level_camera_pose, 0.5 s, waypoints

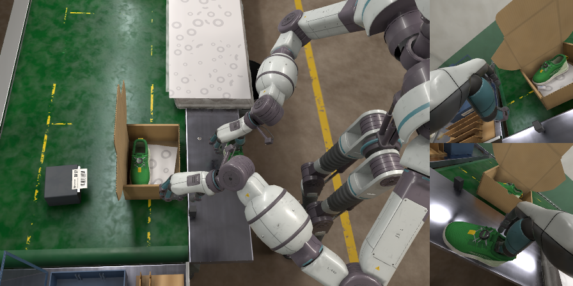R 162 1412 826, -1 100 0, -100 -1 -7, 27, tips 22 35 153, 30 82 154, 6 84 154. L -6 1257 557, -18 98 -2, 98 18 5, 44, tips 19 -14 150, 21 -102 151, 9 -54 93. Base. Camera 1480, 7 85 52, 100 -8 0
R541853457499600500400499493027t500500500i500500500m500500500 L499814389482598498598518505044t500500500i500500500m500500500 B500500500

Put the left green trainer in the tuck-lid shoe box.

R541853457499600500400499494023t500499501i500494500m500494500 Lt501500500i500501500m500500499
